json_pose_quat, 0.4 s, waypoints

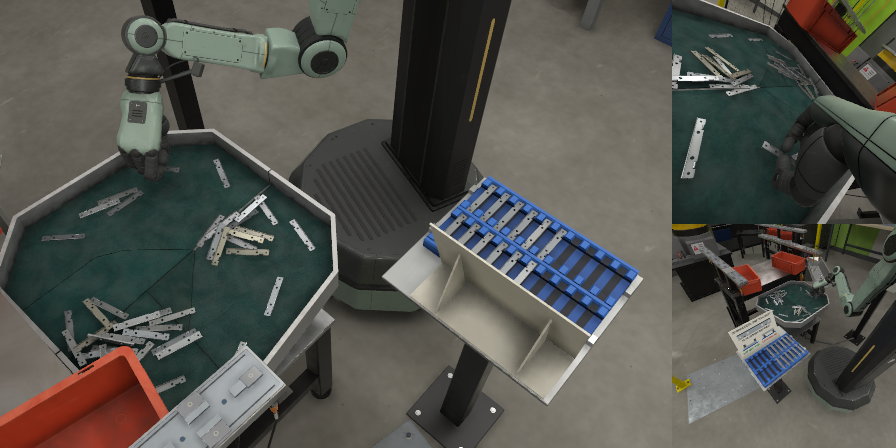R 567 23 36, 3 2 -100, 57 82 3, 0, tips 22 42 128, 25 68 130, 8 53 78, -13 50 70. Base. Camera 620 923 1010, -26 -52 -81, -89 45 -1
{"arm": {"position": [0.567, 0.023, 0.036], "rotation": [0.009, 0.296, 0.955, 0.015], "gripper": 0.000, "thumb": [0.022, 0.042, 0.128], "index": [0.025, 0.068, 0.130], "middle": [0.008, 0.053, 0.078], "ring": [-0.013, 0.050, 0.070]}, "base": [0.000, 0.000, 0.000]}

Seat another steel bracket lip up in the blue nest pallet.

{"arm": {"position": [0.565, 0.025, 0.038], "rotation": [0.007, 0.296, 0.955, 0.016], "thumb": [0.023, 0.047, 0.126], "index": [0.025, 0.063, 0.128], "middle": [0.008, 0.054, 0.076], "ring": [-0.014, 0.051, 0.068]}}
